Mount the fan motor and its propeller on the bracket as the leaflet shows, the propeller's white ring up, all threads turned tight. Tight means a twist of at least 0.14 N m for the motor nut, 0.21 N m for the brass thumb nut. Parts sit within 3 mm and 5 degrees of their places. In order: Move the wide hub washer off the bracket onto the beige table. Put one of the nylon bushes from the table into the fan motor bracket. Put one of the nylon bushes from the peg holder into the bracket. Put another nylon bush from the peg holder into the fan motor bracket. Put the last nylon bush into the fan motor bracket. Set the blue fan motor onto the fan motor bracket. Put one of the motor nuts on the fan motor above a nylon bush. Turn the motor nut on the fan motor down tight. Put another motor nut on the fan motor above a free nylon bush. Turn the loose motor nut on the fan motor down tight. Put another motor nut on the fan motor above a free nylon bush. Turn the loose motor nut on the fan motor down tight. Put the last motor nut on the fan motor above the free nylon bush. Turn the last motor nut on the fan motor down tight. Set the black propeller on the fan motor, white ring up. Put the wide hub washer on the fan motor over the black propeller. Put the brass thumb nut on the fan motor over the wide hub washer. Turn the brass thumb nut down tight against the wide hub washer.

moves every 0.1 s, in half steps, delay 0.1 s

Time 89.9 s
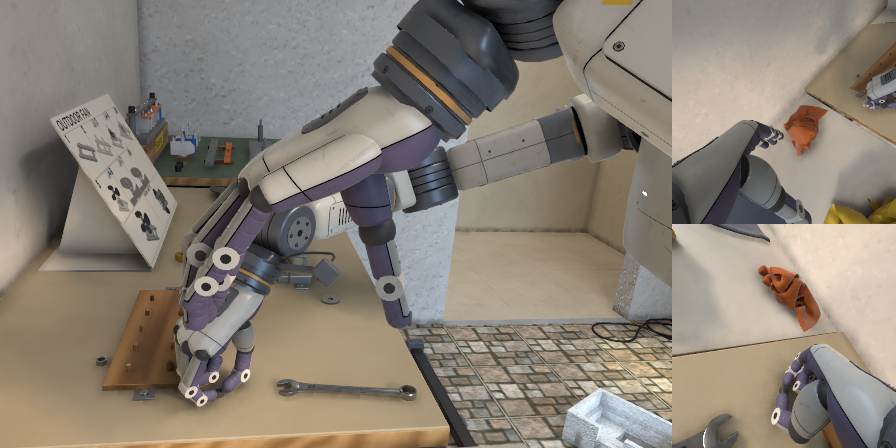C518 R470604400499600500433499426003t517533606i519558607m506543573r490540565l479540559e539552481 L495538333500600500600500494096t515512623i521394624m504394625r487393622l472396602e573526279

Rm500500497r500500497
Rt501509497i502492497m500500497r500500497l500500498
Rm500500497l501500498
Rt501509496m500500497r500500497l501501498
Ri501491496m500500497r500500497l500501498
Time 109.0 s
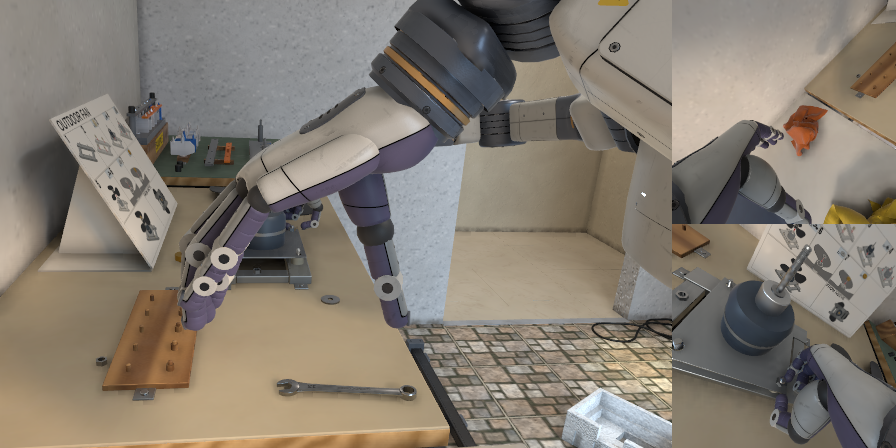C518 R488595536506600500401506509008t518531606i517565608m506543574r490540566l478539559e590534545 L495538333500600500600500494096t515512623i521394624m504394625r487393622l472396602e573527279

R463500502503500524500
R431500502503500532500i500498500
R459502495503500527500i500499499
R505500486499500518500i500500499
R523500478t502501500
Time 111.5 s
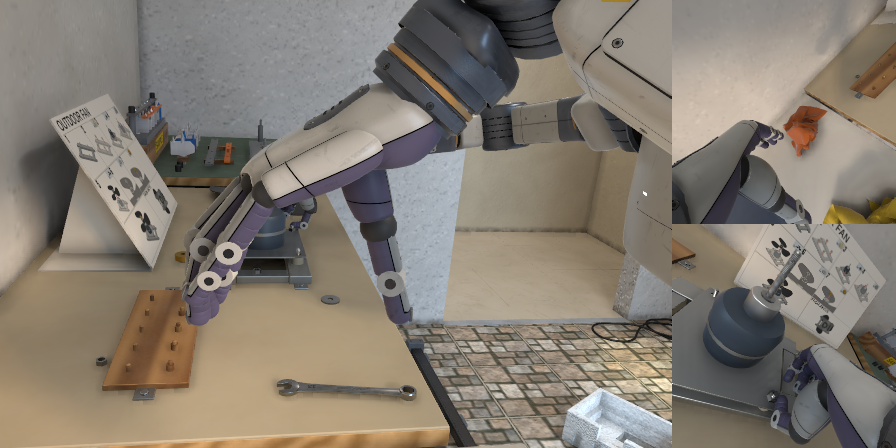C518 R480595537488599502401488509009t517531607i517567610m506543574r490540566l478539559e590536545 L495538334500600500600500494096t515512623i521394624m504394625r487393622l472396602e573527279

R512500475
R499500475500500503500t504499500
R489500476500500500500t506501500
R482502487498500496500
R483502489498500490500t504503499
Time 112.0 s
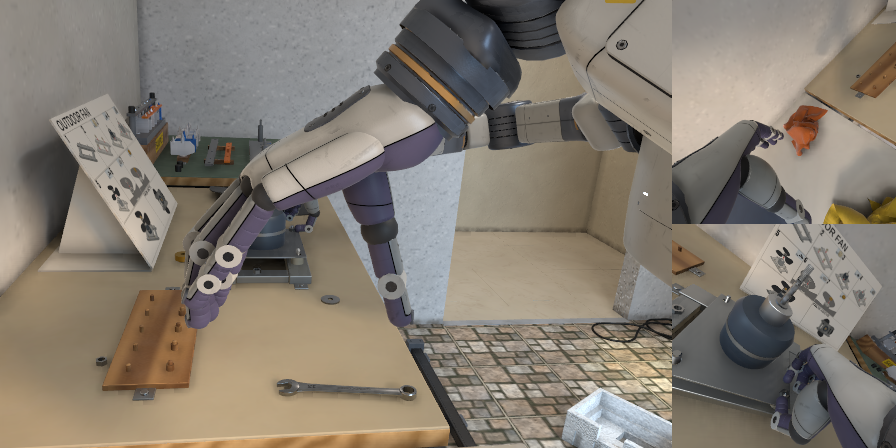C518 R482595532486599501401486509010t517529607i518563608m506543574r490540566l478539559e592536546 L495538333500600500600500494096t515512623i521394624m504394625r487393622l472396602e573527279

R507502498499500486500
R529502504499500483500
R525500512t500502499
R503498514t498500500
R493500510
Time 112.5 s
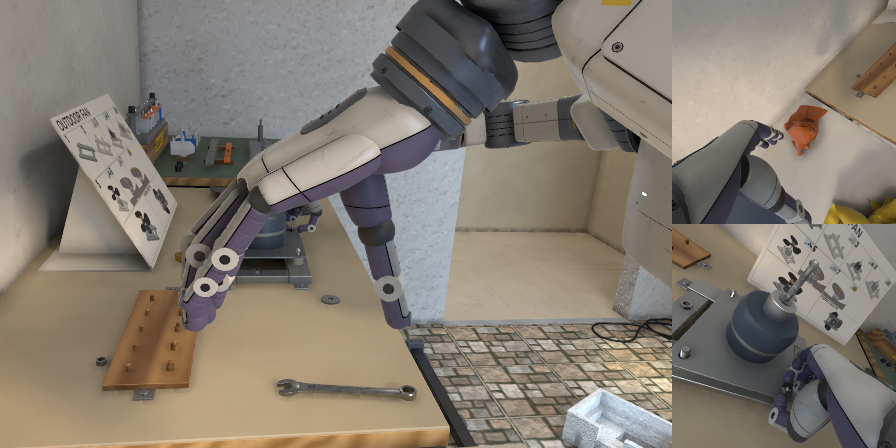C518 R485595533496600501401496509006t519532606i518563608m506543574r490540566l478539559e591535546 L495538333500600500600500494096t515512623i521394624m504394625r487393622l472396602e573527279

Rt498499501
hold
hold
hold
hold
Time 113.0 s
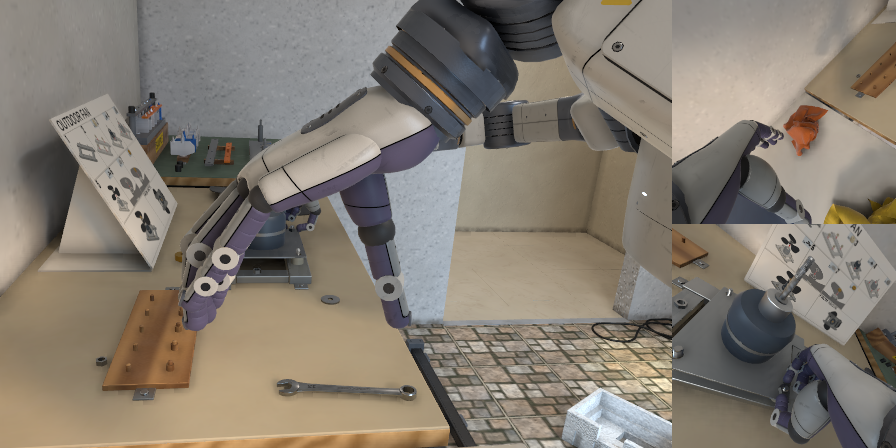C518 R484595533496600501401496509007t518531607i518563608m506543574r490540566l478539559e591535545 L495538333500600500600500494096t515512623i521394624m504394625r487393622l472396602e573527279

R498500487
R502500477500500497500
R519500479500500492500
R532498494498500485500
R517500511498500485500
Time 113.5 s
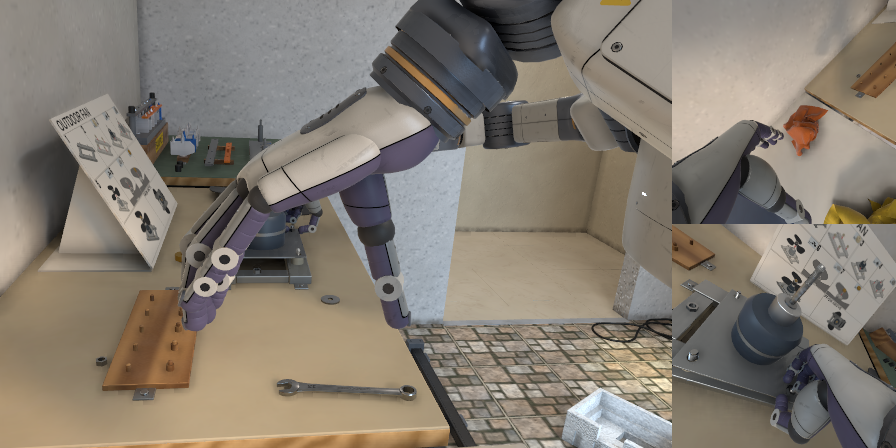C518 R488595530501600500400501509007t517531607i518564608m506543574r490540566l478539559e591534546 L495538333500600500600500494096t515512623i521394624m504394625r487393622l472396602e573527279

R491500516498500487500
R483502522500502492500
R490502526i499501501
R503504530
R510502534i498502502
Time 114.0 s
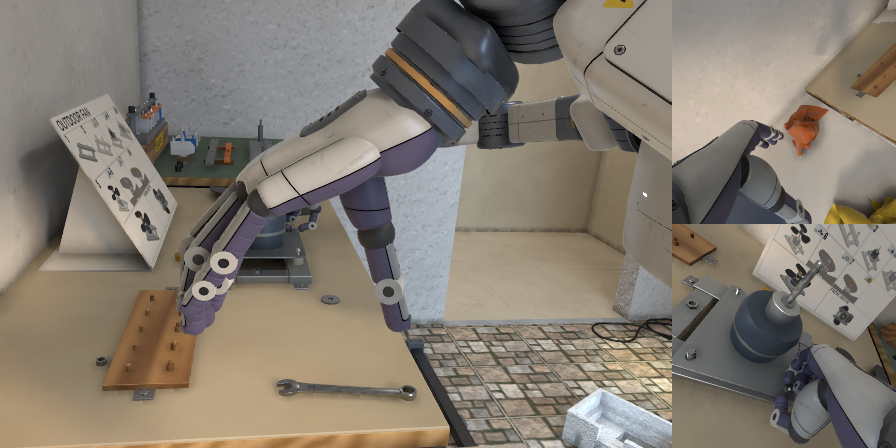C518 R486595532507600499401507509008t517531607i518564608m506543574r490540566l478539559e588535544 L495539332500600500600500494096t515512623i521394624m504394625r487393622l472396602e573527279

R518504527502502504500
R512502511501500511500
R470502503501500523500i500498499
R434500502503500530500
R453502495503500527500
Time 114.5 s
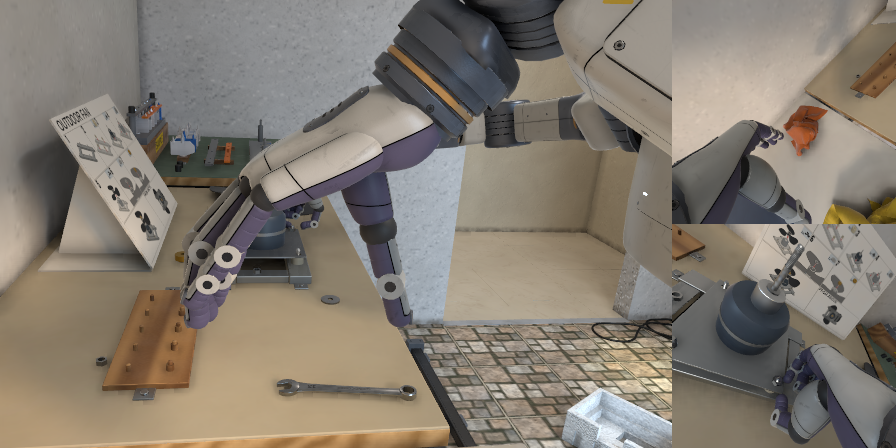C518 R482595536495600501401494510009t517529607i518563608m506543574r490540566l478539559e590536545 L495538333500600500600500494096t515512623i521394624m504394625r487393622l472396602e573527279

R502502489501500520500
R525502479501500511500
R514500475t503500500
R497500473t504499501
R489502476t506500500e487500496
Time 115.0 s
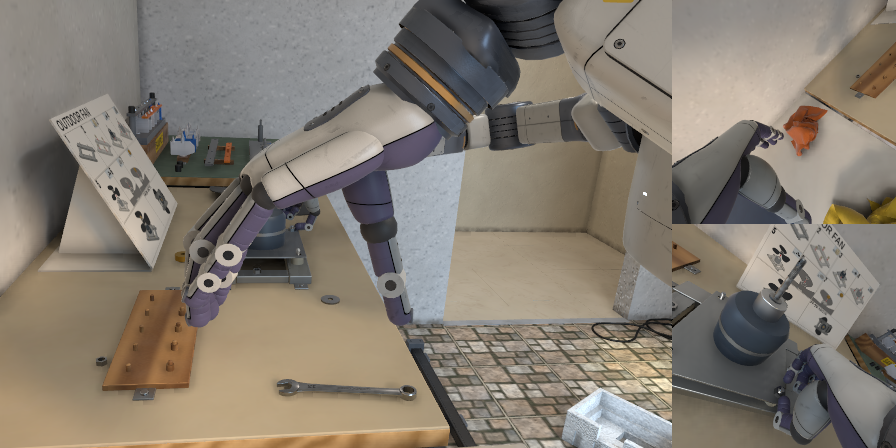C518 R483595534485599502402485510008t514530607i518563608m506543574r490540566l478539559e593536546 L495538333500600500600500494096t515512623i521394624m504394625r487393622l472396602e573527279

R482502484500500494500t505501499
R485504487498500490500t505502499
R521504486496498478500t505503498
R558504493497500468500
R544500505499500472500t500501499
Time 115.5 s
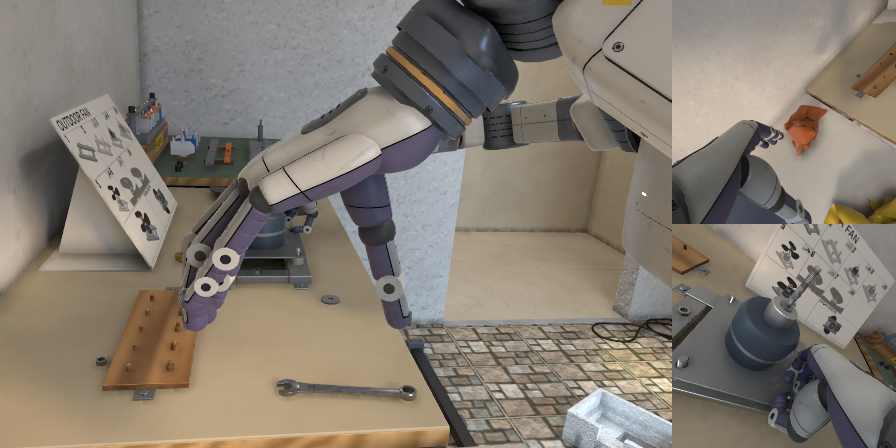C518 R486596530499600500400499509007t521531606i518563608m506543574r490540566l478539559e592534546 L494539333500600500600500494096t515512623i521394624m504394625r487393622l472396602e573527279

R499498513499500480500t498500500
R477502525t497500500
R483504528
R500504530i499504502
R512502535
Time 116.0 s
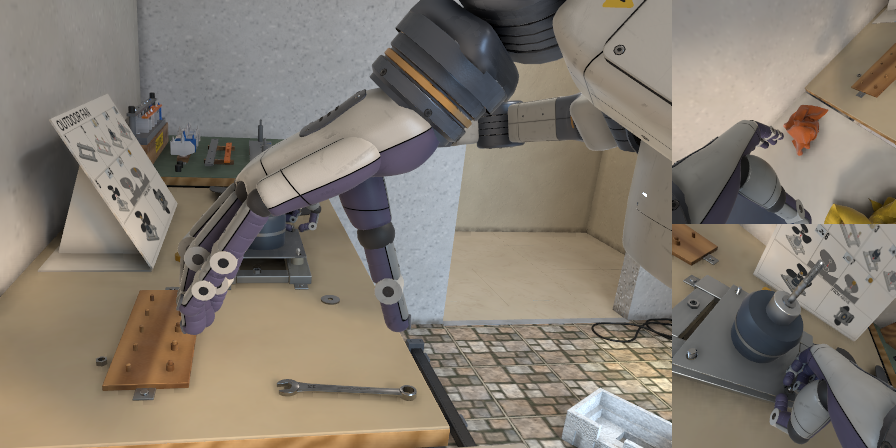C518 R486595531507600499401507508005t518531606i519559605m506543574r490540566l478539559e588535544 L495539332500600500600500494096t515512623i521394624m504394625r487393622l472396602e573527279

R517502537502504504500i498507504
R510504539502504510500i498506504
R472506539504504522500i498505503
R438506541504504531500i498505503
R458504534503506530500i497508504
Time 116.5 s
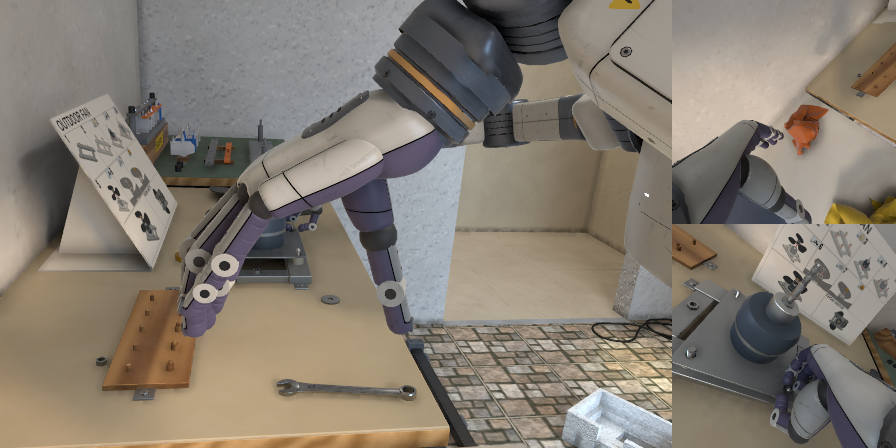C518 R482595536495600502401495509010t519529607i518565609m506543574r490540566l478539559e590536545 L495538332500600500600500494096t515512623i521394624m504394625r487393622l472396602e573527279

R498502496500502521500t499502499i499500500
R519502479i500497498
R513498474i501496498
R499500475
R489502479t504501500
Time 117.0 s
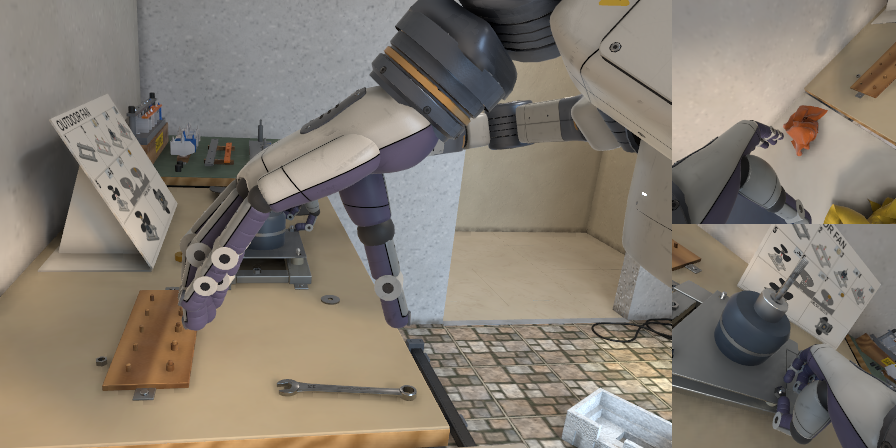C518 R483595534486599502402486509009t515530607i518564608m506543574r490540566l478539559e594535546 L495538333500600500600500494096t515512623i521394624m504394625r487393622l472396602e573527279

R482502487498500496500t503502500
R483502489497500492500
R503504494498500487500t504504499
R524504503499500483500t503506497
R525502512
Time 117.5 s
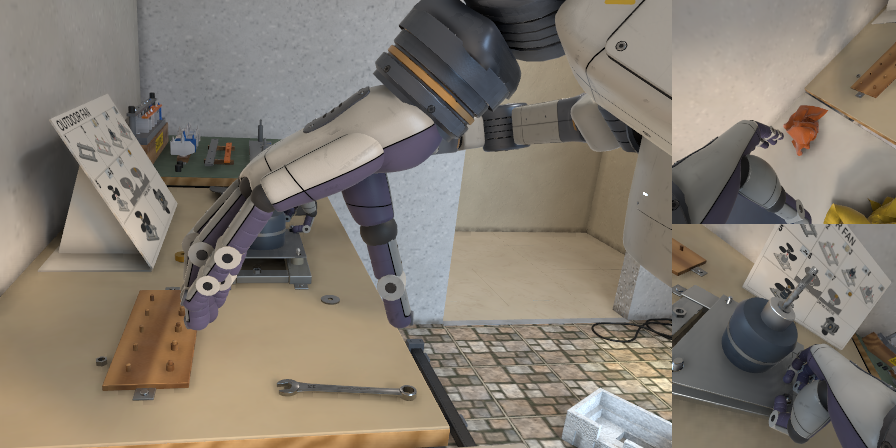C518 R483595531494600501401494510007t519532606i518563608m506543574r490540566l478539559e591536545 L495539333500600500600500494096t515512623i521394624m504394625r487393622l472396602e573527279

R508498515500500494500t500501499
R495500512t499499501
Rt498498501
hold
hold
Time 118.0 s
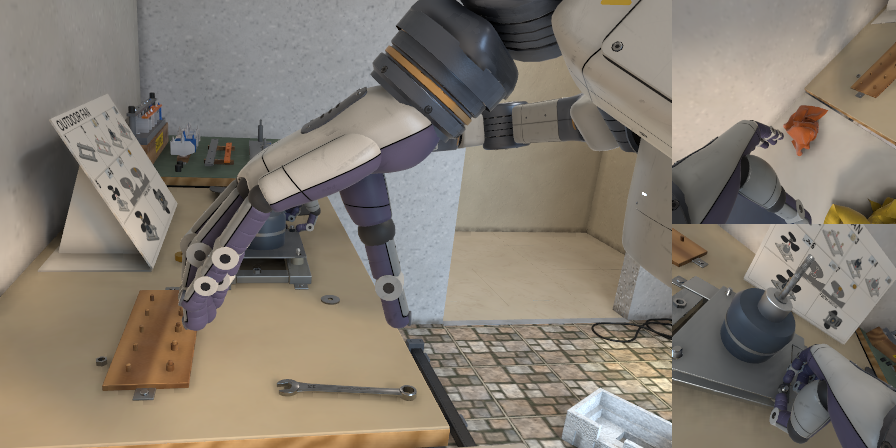C518 R484595533497600501401497510007t518531606i518563608m506543574r490540566l478539559e591536545 L495538333500600500600500494096t515512623i521394624m504394625r487393622l472396602e573527279

hold
hold
R498500487
R500500476500498500500
R519498479498498493500
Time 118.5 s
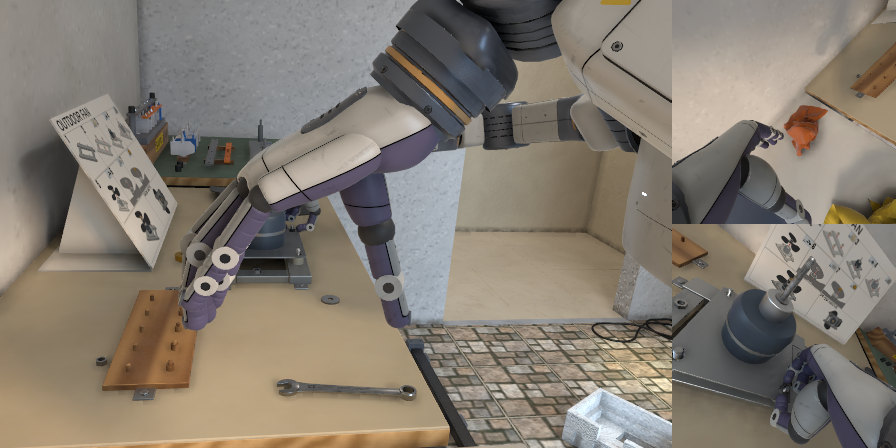C518 R484595531496600500400496509007t518531606i518563608m506543574r490540566l478539559e591536545 L495538333500600500600500494096t515512623i521394624m504394625r487393622l472396602e573527279

R534498496499500486500
R517500511498500485500
R492502517499500486500
R484504523
R490504526
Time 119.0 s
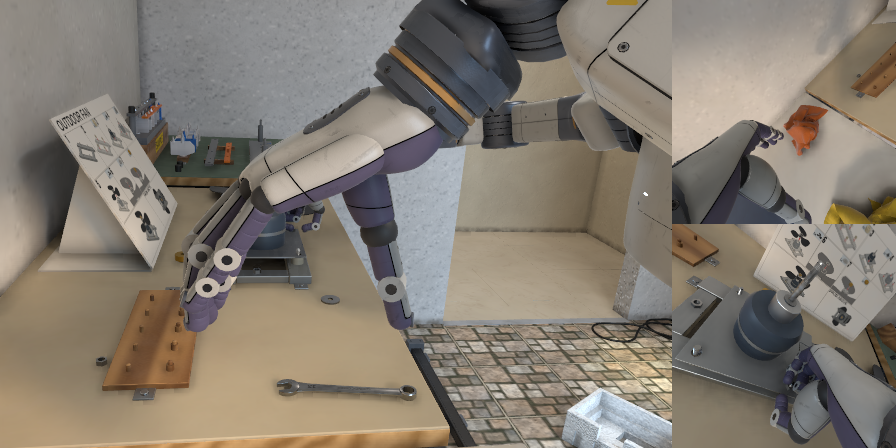C518 R487595531506600499401506508006t518531606i519561606m506543574r490540566l478539559e590535545 L495538332500600500600500494096t515512623i521394624m504394625r487393622l472396602e573527279

R503504530
R510502534i498505503
R516502536500504503500i498506503
R512504538502504510500i497506503
R472504539502504521500i497505503
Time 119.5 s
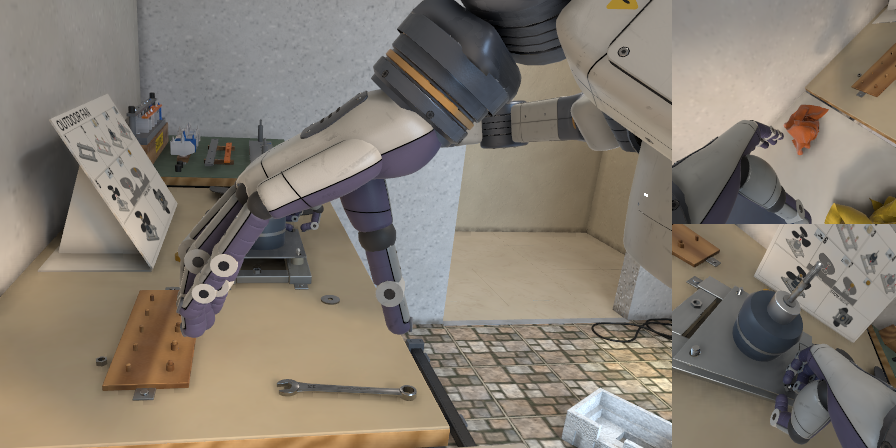C518 R487595531505600499400505507007t518531606i519562607m506543574r490540566l478539559e589535545 L495539332500600501600500494096t515512623i521394624m504394625r487393622l472396602e573527279

R438504541504504531500e485510492
R458502534504506528500i496507504
R500506494500502521500i499500500
R519504479i500497499
R513498474i501496498
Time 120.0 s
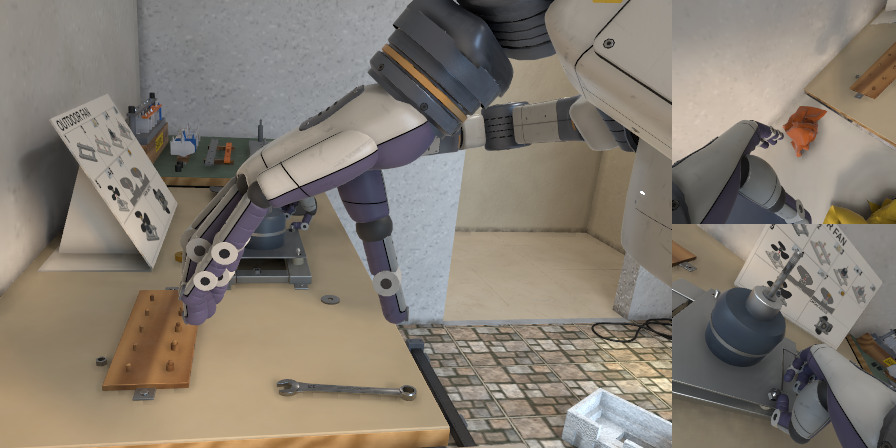C518 R482595536486599502401486509008t516532605i517566610m506543574r490540566l478539559e592535546 L494538334500600500600500494096t515512623i521394624m504394625r487393622l472396602e573526280

R499498475
R490502478t505501500
R484502488498500496500
R487502488498498490500t504503499
R522504488498498479500
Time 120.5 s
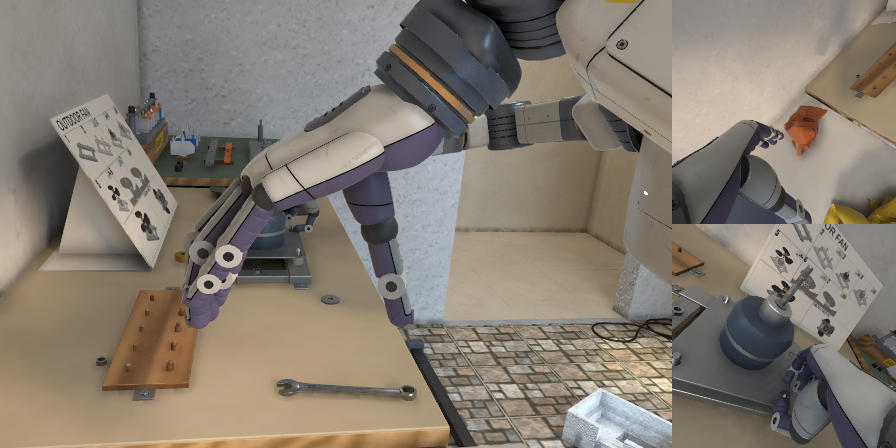C518 R482595532488599501401488509011t517528608i518563608m506543574r490540566l478539559e591536545 L495538333500600500600500494096t515512623i521394624m504394625r487393622l472396602e573526279

R556504492499500469500t504505498
R541502505499500469500t500502499
R496498516499500480500t499500500
R478502524t498499500
R484504529500502497500
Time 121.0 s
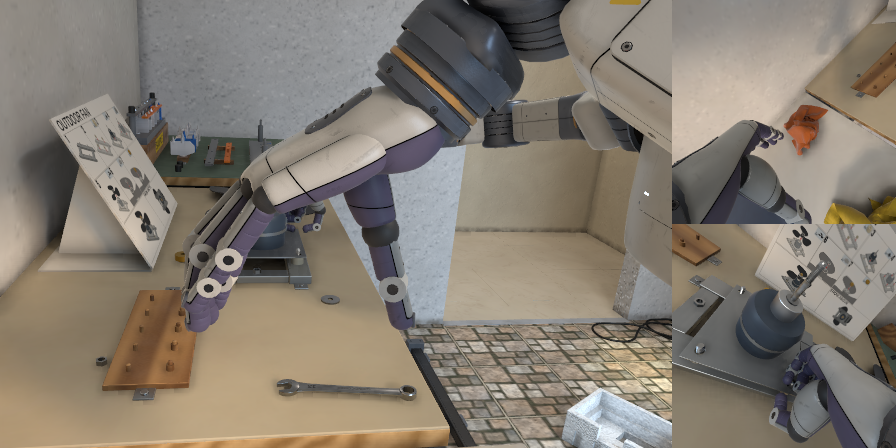C518 R487595530506600499400506508005t519532606i519560606m506543574r490540566l478539559e590535545 L496538332500600500600500494096t515512623i521394624m504394625r487393622l472396602e573526279

R499504531i498504501
R509502535i498506503
R516502536502504504500i497507503
R513502536503504508500i497507503
R493504534503504514500i497506503
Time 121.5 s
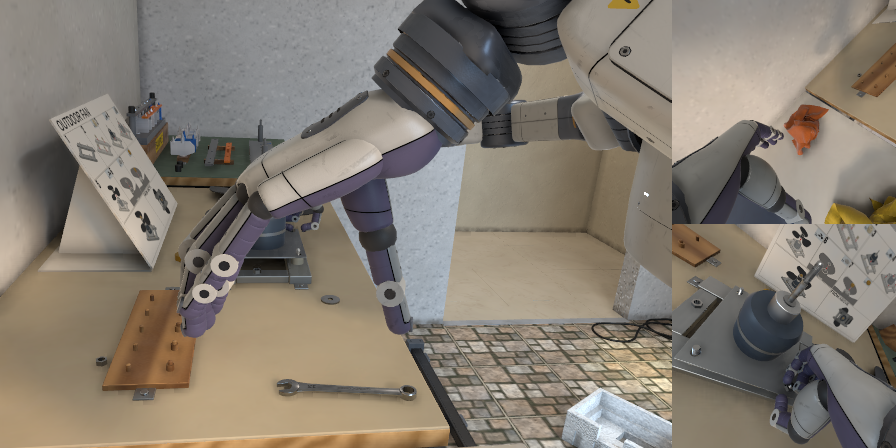C518 R487595531505600499400505507007t518531606i519562606m506543574r490540566l478539559e589535545 L495539332500600501600500494096t515512623i521394624m504394625r487393622l472396602e574526279

R472504531502504515500
R474504525502506513500i496506504
R492502520i496507504
R503504494i500499499
R505500494i500497499
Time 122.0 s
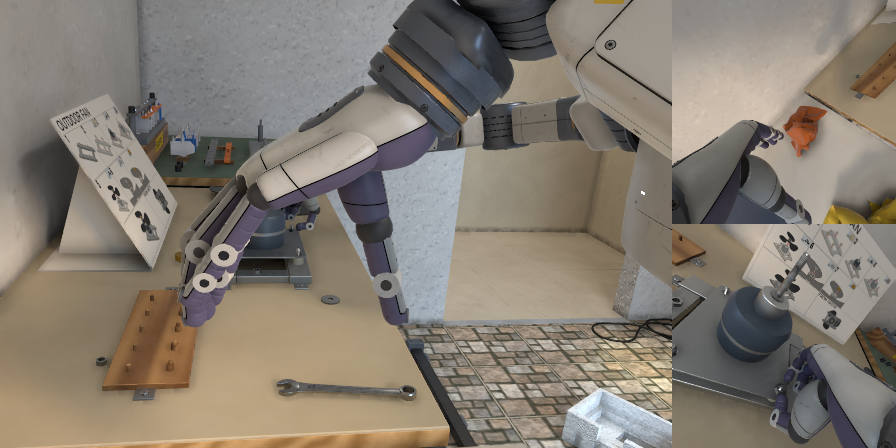C518 R484595535496600500400496509009t518531606i517567610m506543574r490540566l478539559e591536545 L495538334500600500600500494096t515512623i521394624m504394625r487393622l472396602e573526279

hold
Ri500497499
hold
hold
R499498499500472497500t500498500i500502500
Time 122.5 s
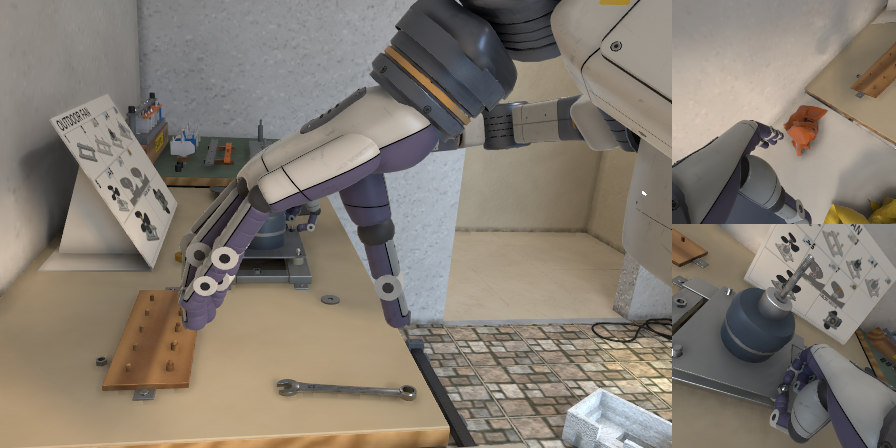C518 R484595534496600500401496509007t518531606i518563608m506543574r490540566l478539559e591535545 L495538333500600500600500494096t515512623i521394624m504394625r487393622l472396602e573526279

R499496499500442497500
R496496499500438497500
R497498500499462499500
hold
hold
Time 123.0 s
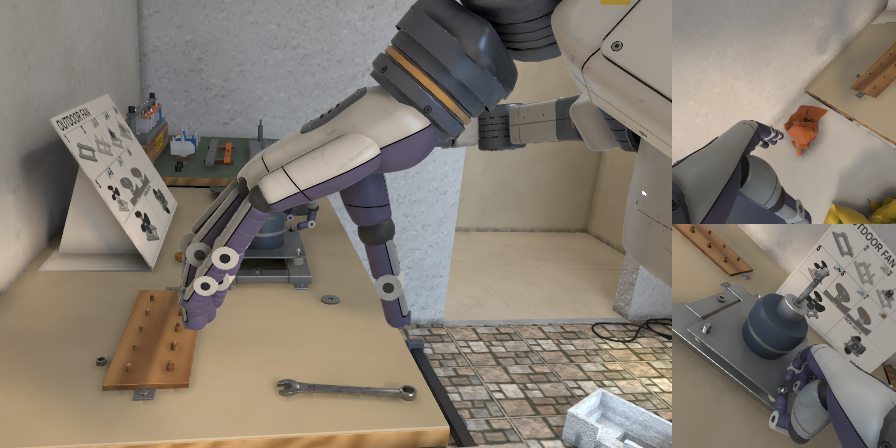C518 R484595533498600499403498475010t518529606i518565608m506543574r490540566l478539559e589536544 L495538333500600500600500494096t515512623i521394624m504394625r487393622l472396602e573526279

hold
R500504500
R501506501t500505500i501495500
hold
Ri501495500
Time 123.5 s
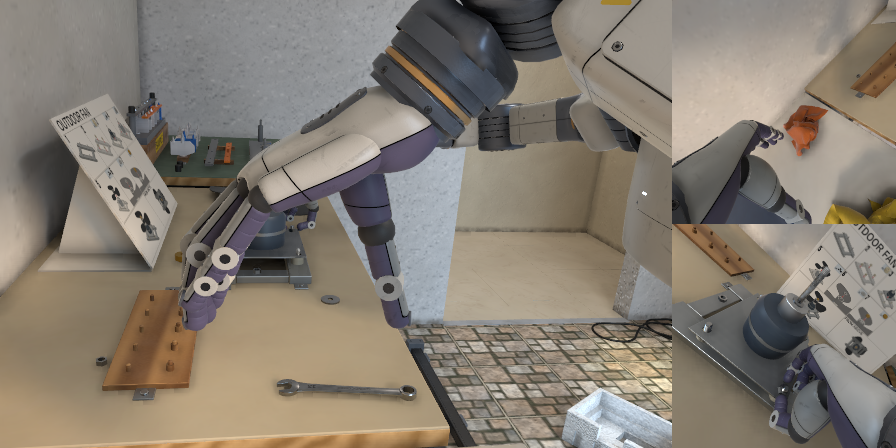C518 R484595533498600499403498475007t518531606i518563608m506543574r490540566l478539559e589537544 L495538333500600500600500494096t515512623i521394624m504394625r487393622l472396602e573526279

Ri500495500
Ri500495500
Rt500501500i500500499
Rt500502500
Rt500504498i501492496
Rt502517490i504480488m500500498r500500498l501500498
Rt504527480i507471478m500500497r500500497
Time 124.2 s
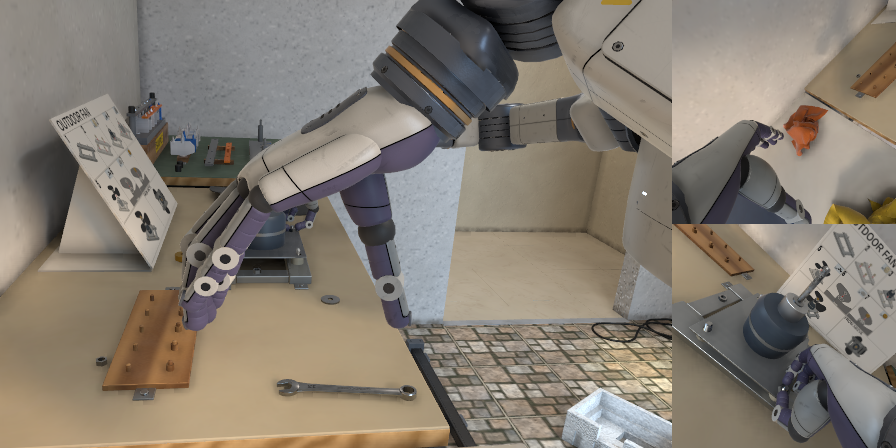C518 R484595533498600499403498475001t518535606i518559608m506543574r490540565l479539559e589536544 L495538333500600500600500494096t515512623i521394624m504394625r487393622l472396602e573526279

Rt505530475i508470473m500500497l501500497
R503502500500512500500t505531474i508469472m500500497r500500497
R501502499500524500500m500500497r500500497l500500498
R500502500501530501500m500500497l500500498
R500502500500532500500m500500497r500500497l500500498
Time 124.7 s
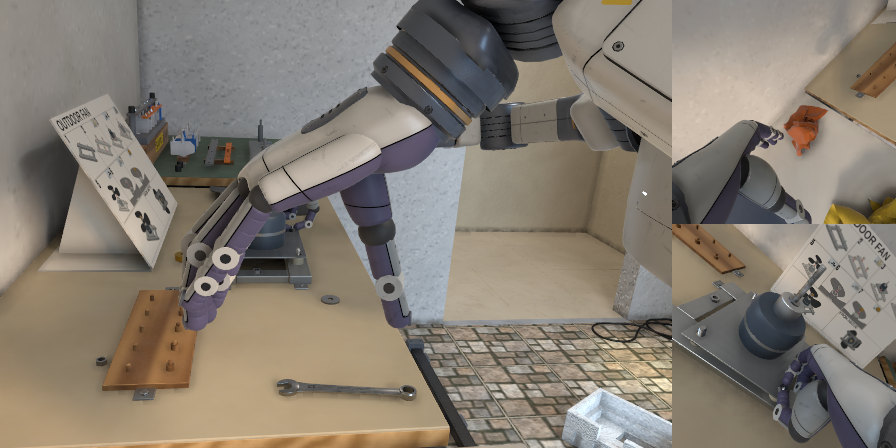C518 R484595533498600499401498485000t517537606i519560609m506543569r490540561l479540555e590536545 L495538333500600500600500494096t515512623i521394624m504394625r487393622l472396602e573526279

R500502500500532500500
R500502500500532500500m500500497r500501497l500501498
R500502500500524500500
R500502500500518500500
R500500500500500500500m500501498r499501499l500501498
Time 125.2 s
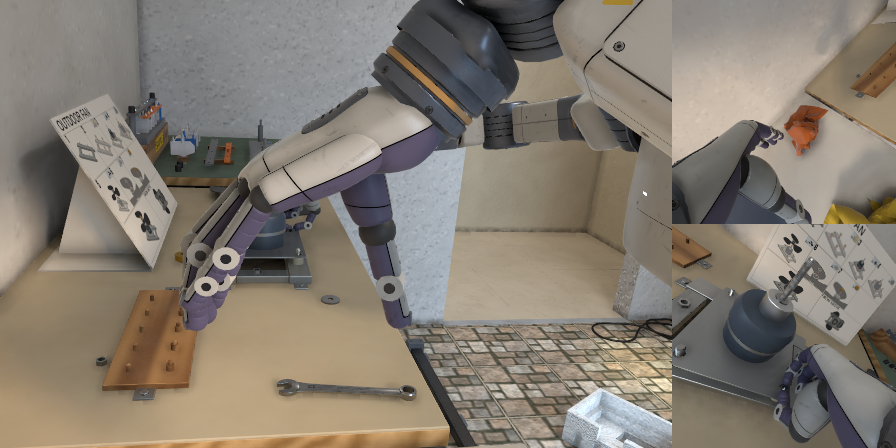C518 R484595533497600500401497510000t517537606i519560609m506543565r490541558l479541553e591535545 L495538333500600500600500494096t515512623i521394624m504394625r487393622l472396602e573526279

hold
hold
Ri508467471m500501499r500501499
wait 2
R500500500500508500500
R500500500500520500500
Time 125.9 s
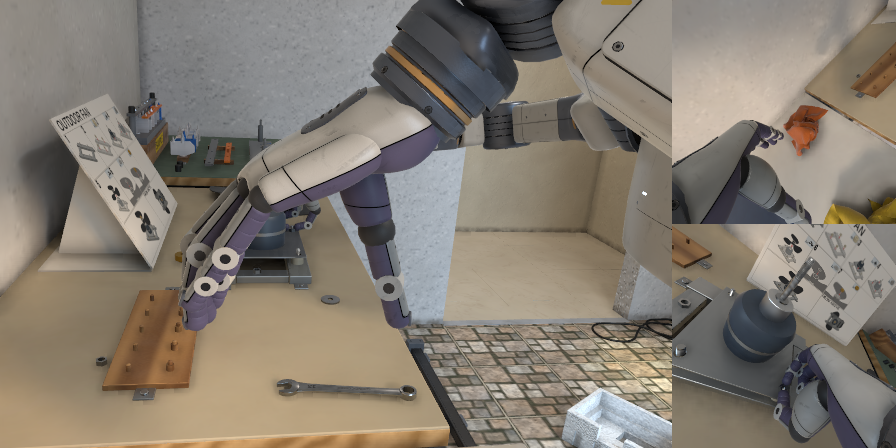C518 R485595533497600500400497508001t517537606i518560609m506545563r490542556l478541551e591535545 L495538333500600500600500494096t515512623i521394624m504394625r487393622l472396602e573526279

R500500500500528500500
R500500500500532500500
R500500500500532500500
R500500500500532500500
R500500500500530500500
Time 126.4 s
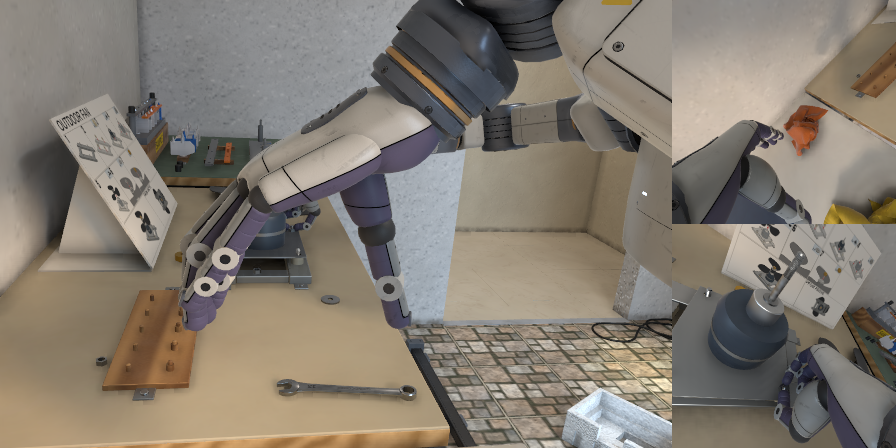C518 R485595533497600501405497531000t517537606i518560609m506545563r490542556l478541551e590536545 L495538333500600500600500494096t515512623i521394624m504394625r487393622l472396602e573526279

R500500500500532500500
R501500501500524500500
hold
hold
Rt507528478i507469475r500501500
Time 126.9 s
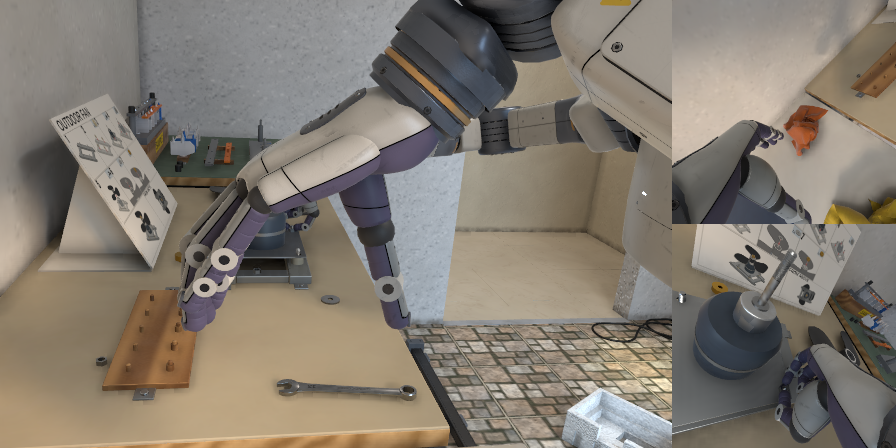C518 R485595533497600501412496547001t516537606i518561609m506545563r490542556l478541551e588538544 L495538333500600500600500494096t515512623i521394624m504394625r487393622l472396602e573526279

Rt504514491i503483491
Rt500499500i500501500r500499500
Rt500497500i500503500r500499500
Rt500496500i500506500
R500502500t501491500i500507499m500499504r500499502l500499502
Rt501494500i499503499m500499506r500499506l501498505
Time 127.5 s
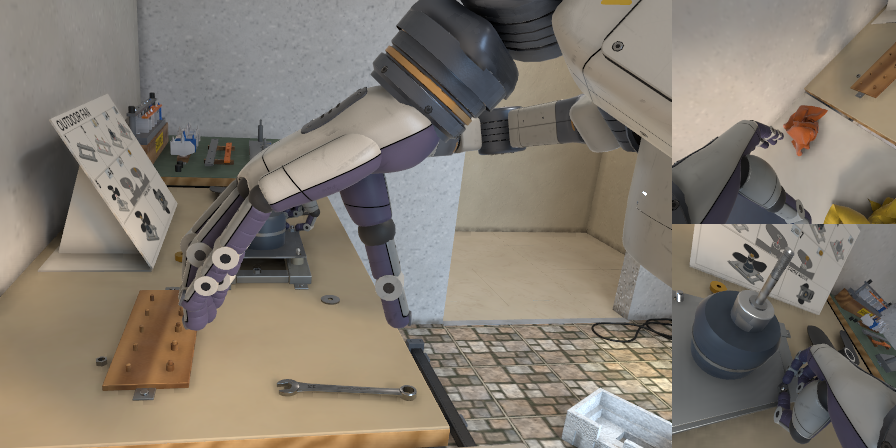C518 R485595533497600501412497547008t515533606i518565609m506545563r490541557l478541551e588538544 L495538333500600500600500494096t515512623i521394624m504394625r487393622l472396602e573526279

Rt502496500i500500499l500499504
Rm500500506
R500488500t501500500i500498500m500500505r500500502l501499503
R500474500499500499500m500499505r500500502
R500454500r500500502l501499503
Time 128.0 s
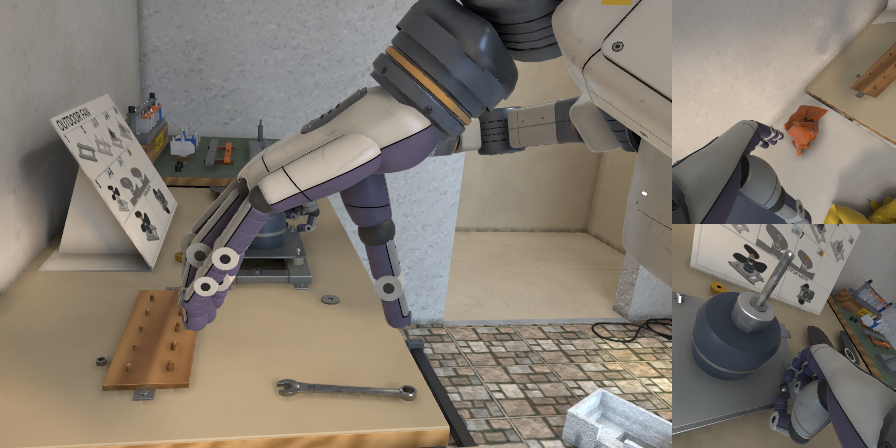C518 R485593533497600501412497547010t517529606i518565608m506544573r490541563l479539557e588538544 L495538333500600500600500494096t515512623i521394624m504394625r487393622l472396602e573526279

R500436500r500500502
R504422484r500500502
R508418461l500500501
R514436440501490499500
R518462427501478499500
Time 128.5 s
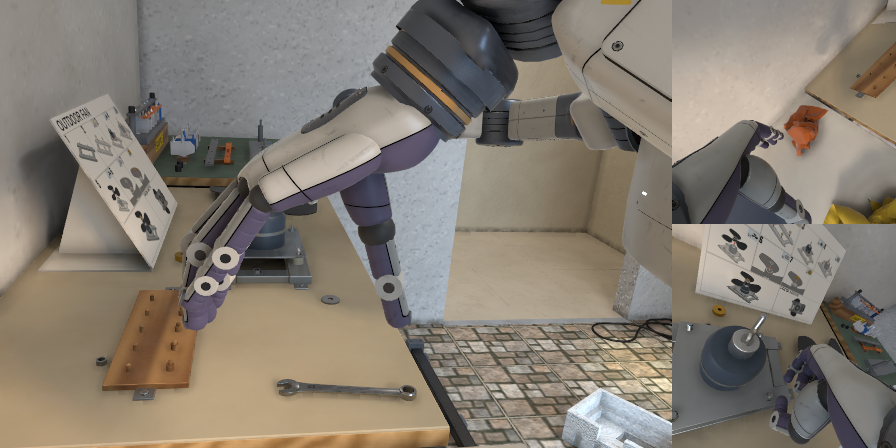C518 R486576527497600501411497546010t517529606i518564608m506543574r490541566l479539559e588534544 L495538333500600500600500494096t515512623i521394624m504394625r487393622l472396602e573526279

R519484420501466499500e504490504
R519494420500462500500
R518498421499458499500
R513500420499458499500
R502500421499458499500
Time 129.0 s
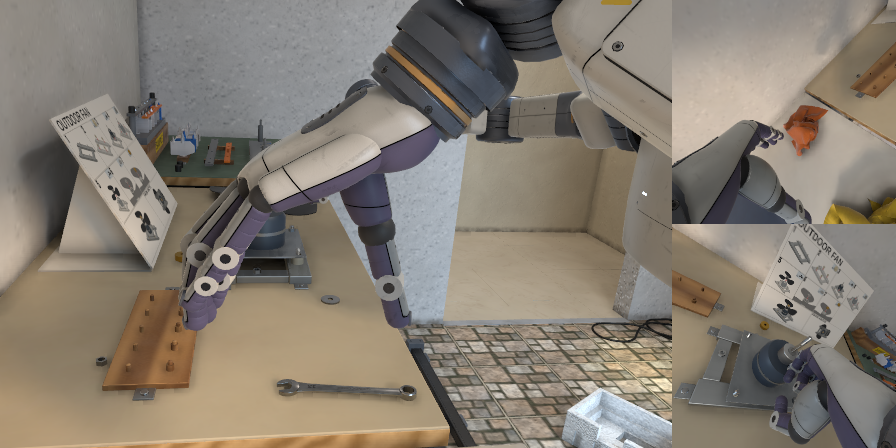C518 R490574507498600501401498516010t517529606i518564608m506543574r490541566l479539559e588533545 L495538333500600500600500494096t515512623i521394624m504394625r487393622l472396602e573526279

R491502421499458499500
R469502436499458499500
R445504453500458500500
R433506461500460500500
R434510456500460500500
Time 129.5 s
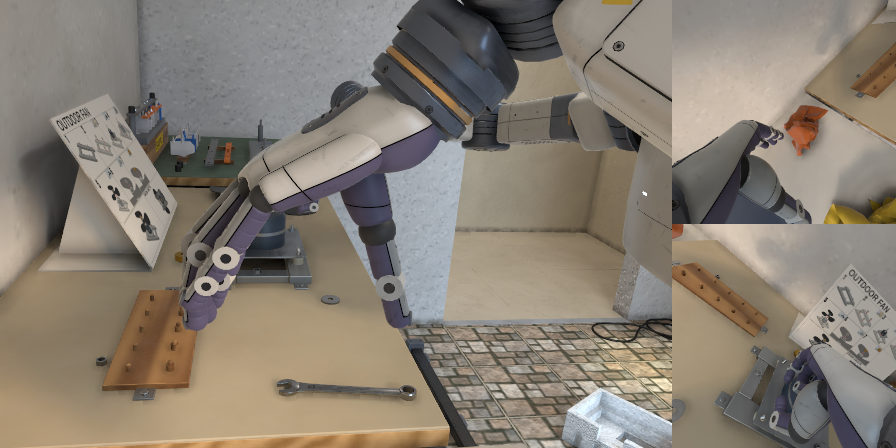C518 R481574492499600500402499480010t517529606i518564608m506543574r490541566l479539559e577537539 L495538333500600500600500494096t515512623i521394624m504394625r487393622l472396602e573526279

R443514450500460500500
R448514447500460500500
R458512454500466500500
R469508463500474500500
R482506478500486500500
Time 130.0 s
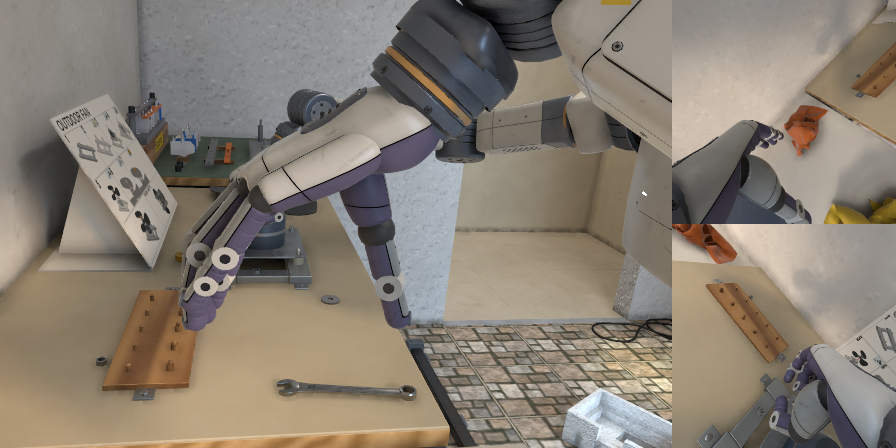C518 R470577482500600499412499453010t517529606i518564608m506543574r490541566l479539559e565540530 L495538333500600500600500494096t515512623i521394624m504394625r487393622l472396602e573526279

R494504492500494500500
R501500499
hold
R500500500
hold
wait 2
